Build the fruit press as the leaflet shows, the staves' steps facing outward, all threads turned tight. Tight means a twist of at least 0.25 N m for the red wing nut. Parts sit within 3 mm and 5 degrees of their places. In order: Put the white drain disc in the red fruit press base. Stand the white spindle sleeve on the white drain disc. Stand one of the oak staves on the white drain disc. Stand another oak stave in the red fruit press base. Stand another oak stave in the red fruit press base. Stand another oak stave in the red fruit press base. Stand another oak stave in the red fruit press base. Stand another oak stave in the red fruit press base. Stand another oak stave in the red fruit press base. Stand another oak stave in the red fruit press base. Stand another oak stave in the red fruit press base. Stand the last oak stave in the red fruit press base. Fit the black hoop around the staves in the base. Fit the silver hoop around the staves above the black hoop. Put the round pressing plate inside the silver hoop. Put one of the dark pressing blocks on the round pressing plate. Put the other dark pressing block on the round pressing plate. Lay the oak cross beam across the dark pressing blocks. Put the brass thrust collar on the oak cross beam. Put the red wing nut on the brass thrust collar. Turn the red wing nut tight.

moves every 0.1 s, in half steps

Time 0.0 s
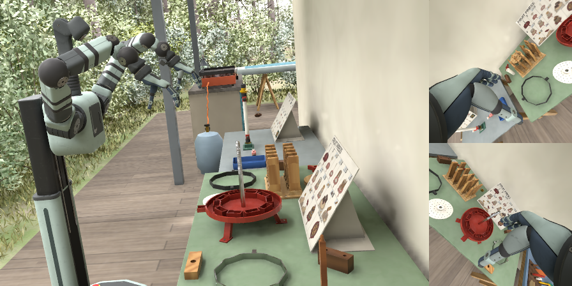C514 R451554628499600500600501499080t513490603i518589604m503590605r489590602e375514590 L464552740500600500400500501081t513510603i518411604m503411605r489410602e389507783

R497498501 L497498501
R497494501 L497494501
R497482501e502482501 L497482501e503482499
R497470501e503468499 L497470501e503470499
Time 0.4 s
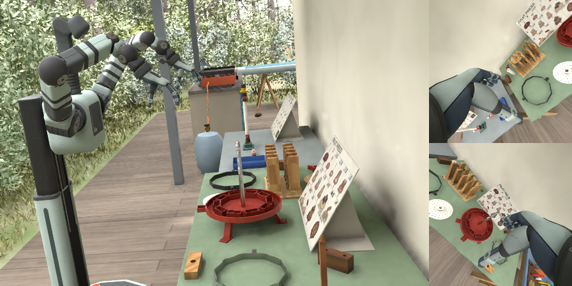C514 R451551628499600500600501499080t513490603i518589604m503590605r489590602e375513590 L464549740500600500400500501081t513510603i518411604m503411605r489410602e389505783

R497468501e503468499 L497470501e504470500
R497482501e503484499 L497484501e503484499
R497494501 L497494501
hold
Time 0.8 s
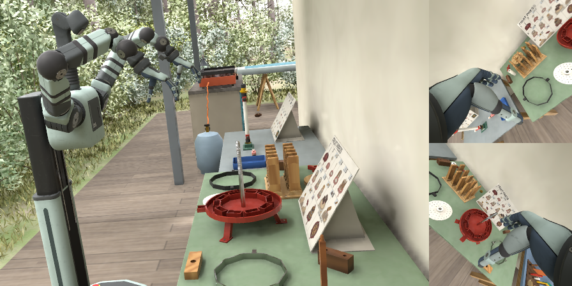C514 R451549628499600500600501499080t513490603i518589604m503590605r489590602e375509590 L464546740500600500400500501081t513510603i518411604m503411605r489410602e389501783

hold
hold
hold
hold
Li501500500r500511501
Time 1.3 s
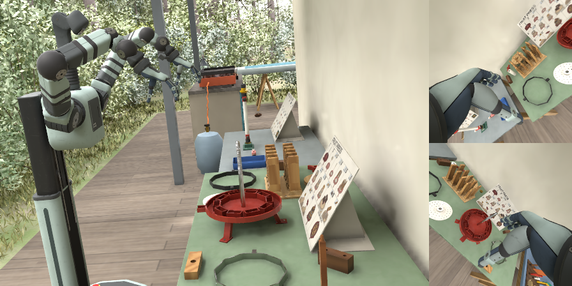C514 R451548628499600500600501499080t513490603i518589604m503590605r489590602e375509590 L464546740500600500400500501081t513510603i518411604m503411605r489410602e389501783

Lm501500500r500539494
Li502500500m502500500r501551474
Lr502540458
Lr502518462
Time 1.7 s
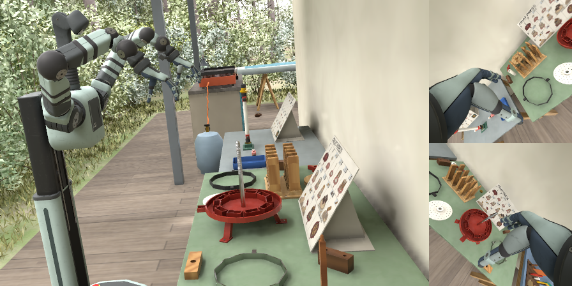C514 R451548628499600500600501499080t513490603i518589604m503590605r489590602e375509590 L464546740500600500400500501081t513510603i520411604m505411605r491465570e389501783

Lr501504479
hold
Lr500500497
hold
Ri501500500r500489501
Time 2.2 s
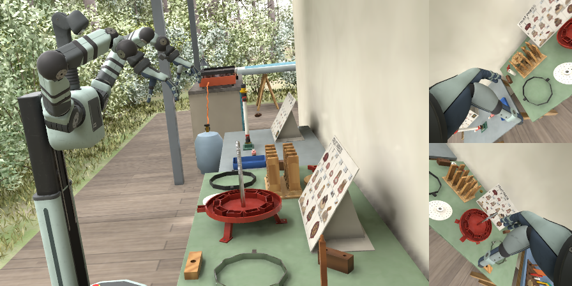C514 R451548628499600500600501499080t513490603i518589604m503590605r489590602e375509590 L464546740500600500400500501081t513511603i520411604m505411605r492466556e389501783

Rm501500500r500467495
Ri502500500m502500500r501449473
Rr502457459
Rr502479461
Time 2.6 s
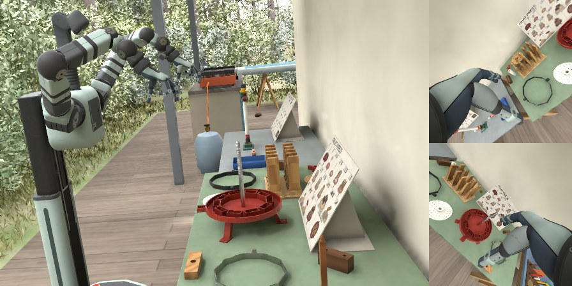C514 R451548628499600500600501499080t513490603i520589604m505590605r491535570e375509590 L464546740500600500400500501081t513511603i520411604m505411605r492466556e389501783

hold
Rr500501492
Rt500501500i500497501m500499500r500500497 Lt500499500i500503501m500501500
R503504508t500504501i500493501m500496500 L502496510t500496501i500507501m500504500
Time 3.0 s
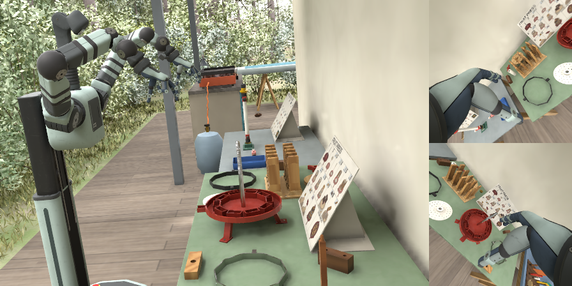C514 R451548628499600500600501499080t513490603i520587605m505589605r492534556e375509590 L464546740500600500400500501081t513510603i520413605m505411605r492466556e389501783

R509510518t500507501i500490501m500493500 L509494522t500493501i500510501m500508500
R521530535504502500500t500509501i500490500m500490500 L521504542t500491501i500510500m500510500
R531552549507502499500t500510501i500490500m500489500 L535522564t500490500i500509500m500511500
R539572560509504500500t500511500i500496500m500489500 L546540583t500490500i500504500m500506500
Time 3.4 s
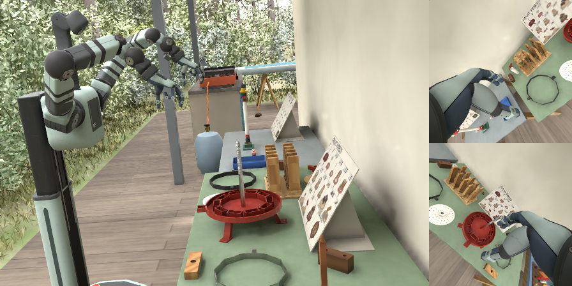C514 R457557636499600503600501498062t513501605i520574606m505577605r492533555e380509592 L470548750500600500400500501062t513499604i520426605m505423605r492466556e390503786

R544586569512506499500t500504500i500496500m500495500 L548554591t500496500i500503500m500505500
R545592572514506498500t500503500m500496500 L543566584t500498500i500500499m500501500
R544592569515506496500t500503500 L535572569t500492500i500504500m500504500r500500499
R543594566517506497500t500499500i501500500m500499500 L521566547t500498500i500501500m500502500r500500499
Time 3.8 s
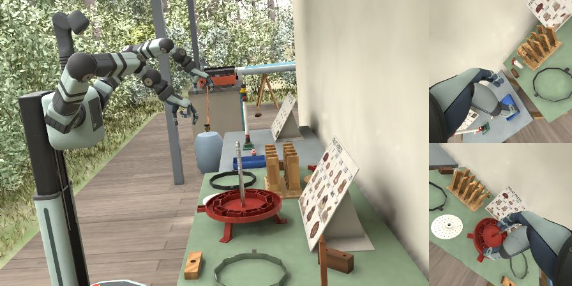C514 R467578652500599513600501493053t513506605i520572605m505572605r492533555e394512598 L480563767500600500400500501052t513492605i520428605m505427605r492466555e393512794

R544594564517506497500t500502500i501500500e575546533 L508556524r500501500
R543594562517506497500t500506500i500496500m500496500r500500499 L501540507r500500501
R541598561519506498500t500499500i499500500m500499500 L499524502
R540600558520508496500t500499500m500501500r500501500 L498510499
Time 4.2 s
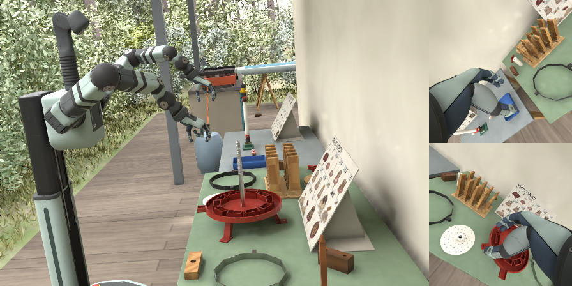C514 R476599667502597526599501489050t513508605i520570606m505570605r492533555e409522606 L481571770500600500400500501053t513494604i520428605m505427605r492466556e394516797

R538602557518508496500t500498500i500502500m500502500r500500501
R537604555518508496500 L496500498
R536608549516506495500e546586537
R530612542516506495500e539596533
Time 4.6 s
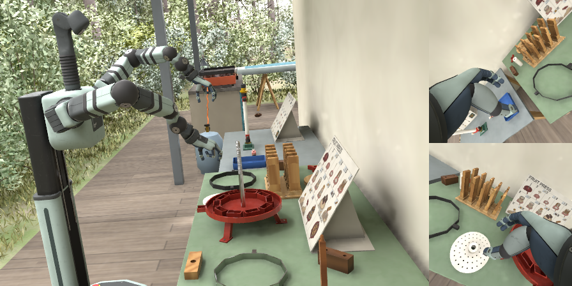C514 R484623679506592538599501484052t513507605i520571605m505572605r492533556e421538615 L481571770500600500400500501053t513494604i520428605m505427605r492466556e394517797

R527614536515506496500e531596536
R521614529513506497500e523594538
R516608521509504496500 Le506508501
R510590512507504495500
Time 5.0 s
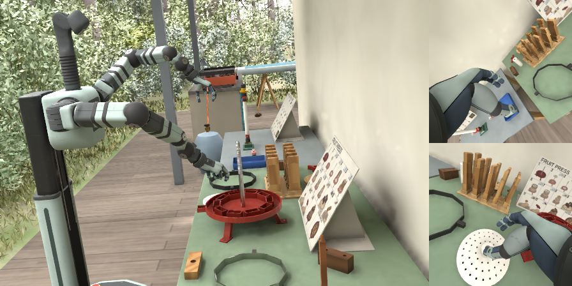C514 R489647685509589545598501480052t513507605i520571605m505572605r492533556e426558623 L481571770500600500400500501053t513494604i520428605m505427605r492466556e394517798

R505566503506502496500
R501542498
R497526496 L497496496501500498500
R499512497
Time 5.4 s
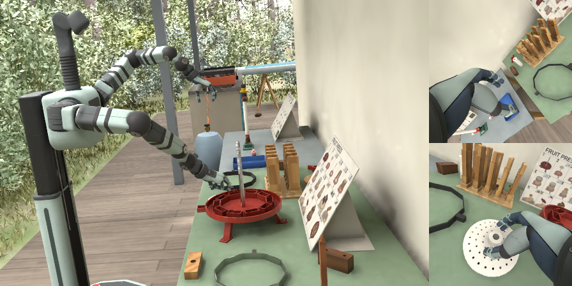C514 R489656686510588547598500479052t513507605i520571605m505572605r492533556e426567626 L481571770501600500400501501053t513494604i520428605m505427605r492466556e394517798

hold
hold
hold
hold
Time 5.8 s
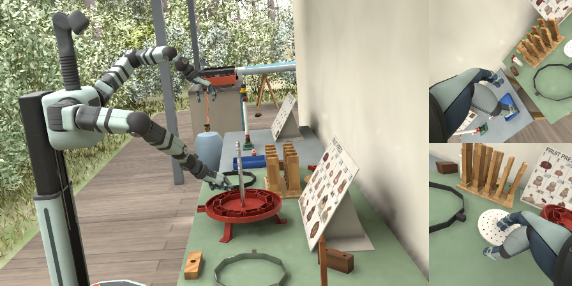C514 R489656686510588547598500479052t513507605i520571605m505572605r492533556e426567626 L481571770501600500400501501053t513494604i520428605m505427605r492466556e394517798

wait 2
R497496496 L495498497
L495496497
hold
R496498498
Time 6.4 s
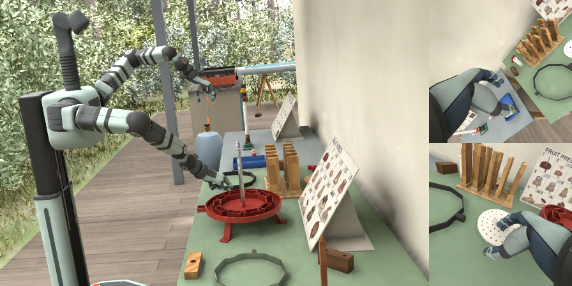C514 R489655686510588547598500479052t513507605i520571605m505572605r492533556e426567626 L480571770501600500400501501053t513494604i520428605m505427605r492466556e394517798

hold
Rm500499500 L497500496t500499500m500501500
R497486496t500503500i500496500m500496500 L492500489
R496468494500502500500t500507500i500493500m500492500 L485502477497502501500
R496442482497502501500t500510500i500490500m500495500 L472514457496504500500
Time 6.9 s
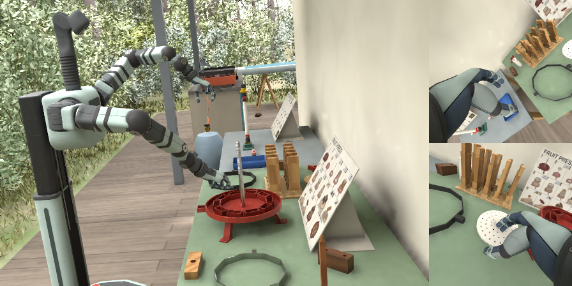C514 R489652685510588547598500479046t513509605i520568606m505568605r492533556e426564624 L479571767501600499400501502053t513493604i520428605m505428605r492466556e394517798

R494420463495502502500t500509500i500495500m500495500 L462530438494508499500
R492408440493502501500t500503500i500496500m500495500 L453546420489512499500
R490408421492504503500m500499500e474432440 L446558410486514502500
R490414408489504504500t500507498i500494499m500496499r500500499e465440436 L444564407483516503500
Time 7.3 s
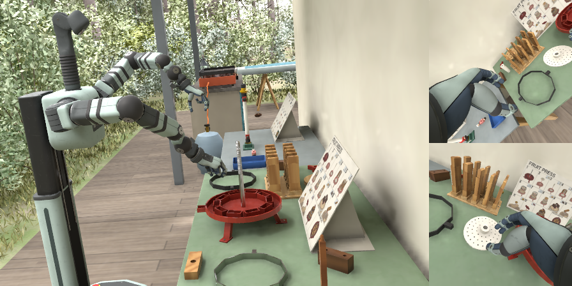C514 R488634673510590542597500476033t513516605i520561606m505562605r492533556e423550613 L470581751500600492400501509052t513493604i520428605m505428605r492466556e394520800

R491418402487504503500t500502500i500499500m500499500r500501500 L444566407483516503500
R491424397487504503500i500501500 L446566408480518504500
R490428394487506504500i500502500 L445566410480520504500
R489432392487506504500t500499500 L446570412480520504500
